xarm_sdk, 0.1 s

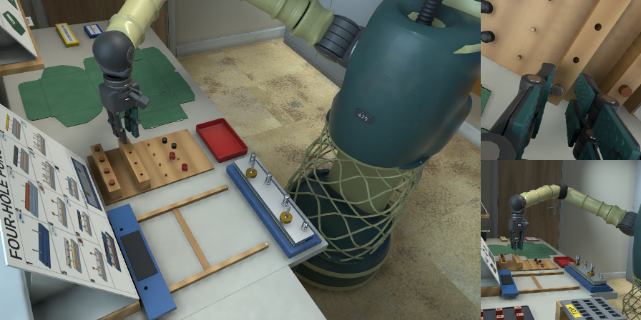R 774 -388 98, 0 0 -100, 100 0 0, 24. Base. Camera 1132 301 756, -55 -45 -70, -70 71 11
arm.set_servo_cartesian([773.9, -388.2, 98.4, 180.0, 0.2, 89.9])
arm.set_gripper_position(179)
base.move(0.0, 0.0, 0.0)

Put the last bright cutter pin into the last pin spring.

arm.set_servo_cartesian([773.0, -387.1, 77.9, 179.9, 0.3, 89.9])
base.move(0.0, 0.1, 0.0)
